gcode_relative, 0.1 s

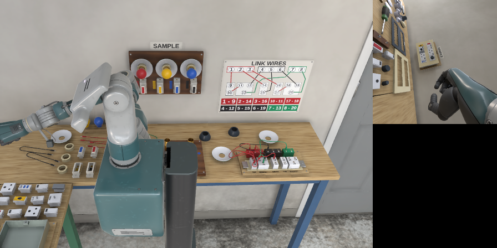R 610 -343 1038, 76 -9 -65, 47 76 45, 5, tips 18 33 107, 18 62 107, 7 44 75, -10 40 66, -21 39 60. Base. Camera -78 599 1916, -3 -78 -63, -100 1 3

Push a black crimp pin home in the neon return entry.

G91 G1 X-4.8 Y-3.8 Z-9.6 A-0.5 B0.4 C3.0 S4.9
